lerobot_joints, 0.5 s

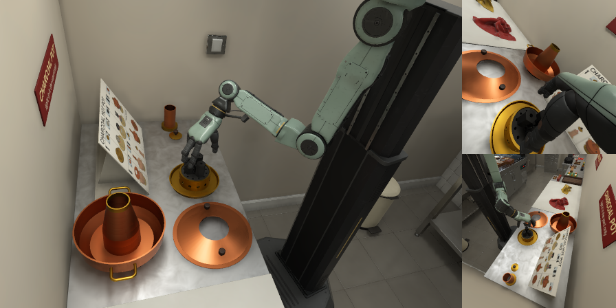R joints 61 1 103 37 -94 -73, 383 -278 152, 1 0 -100, 95 31 1, 114, tips 19 -13 148, 30 121 151, 8 121 150, -13 48 80. Torso joints 829. Camera 824 536 942, -44 -63 -63, -87 47 14
{"j1.pos": 60.6, "j2.pos": 0.9, "j3.pos": 102.5, "j4.pos": 37.1, "j5.pos": -93.7, "j6.pos": -72.9, "grip.pos": 99, "thumb_x.pos": 19.5, "thumb_y.pos": -12.5, "thumb_z.pos": 147.5, "index_x.pos": 29.7, "index_y.pos": 120.8, "index_z.pos": 150.5, "middle_x.pos": 8.2, "middle_y.pos": 121.2, "middle_z.pos": 149.6, "ring_x.pos": -13.3, "ring_y.pos": 48.5, "ring_z.pos": 79.9, "t1.pos": 829.0}

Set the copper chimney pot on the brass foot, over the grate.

{"j1.pos": 55.0, "j2.pos": 0.8, "j3.pos": 104.5, "j4.pos": 35.2, "j5.pos": -90.4, "j6.pos": -65.1, "grip.pos": 79, "thumb_x.pos": 19.7, "thumb_y.pos": 3.6, "thumb_z.pos": 148.5, "index_x.pos": 30.8, "index_y.pos": 112.6, "index_z.pos": 149.7, "middle_x.pos": 8.2, "middle_y.pos": 109.7, "middle_z.pos": 149.6, "ring_x.pos": -13.3, "ring_y.pos": 48.5, "ring_z.pos": 79.2, "t1.pos": 829.1}
